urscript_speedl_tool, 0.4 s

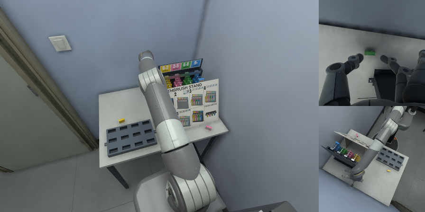R -70 737 886, 5 97 24, 93 -13 35, 48, tips 0 -36 176, 30 124 157, 0 35 178, -30 124 157. Base. Head -23 49. Camera 819, 0 75 66, 100 0 0

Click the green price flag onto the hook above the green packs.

speedl(in_tool([0.001, -0.001, 0.008, 0.00, -0.01, 0.00]), a=5)
rq_move(175)
set_thumb([0.000, 0.000, 0.000])
set_index([0.000, 0.000, 0.000])
set_middle([0.000, 0.000, 0.000])
set_ring([0.000, 0.000, 0.000])
set_base([0.000, 0.000, 0.000])
set_head([0.00, 0.00])
